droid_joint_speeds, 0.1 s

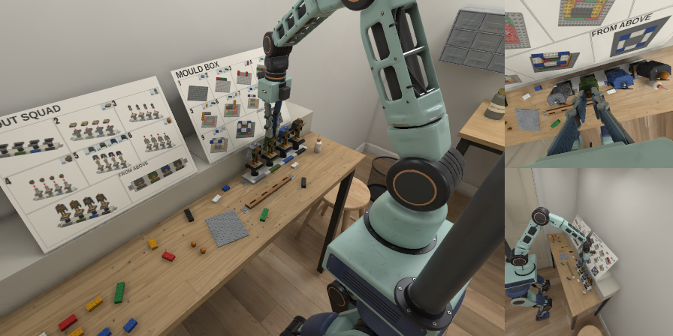R joints -4 28 -17 99 10 55 -22, 523 -75 160, 0 1 -100, 9 -100 -1, 14. Torso joints 385. Base. Camera -67 512 635, 60 -51 -61, -64 -77 1

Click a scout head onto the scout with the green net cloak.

[0.01, 0.06, 0.02, 0.04, 0.02, -0.10, -0.02, 0.95, 0.000, 0.000, 0.000, 0.00]
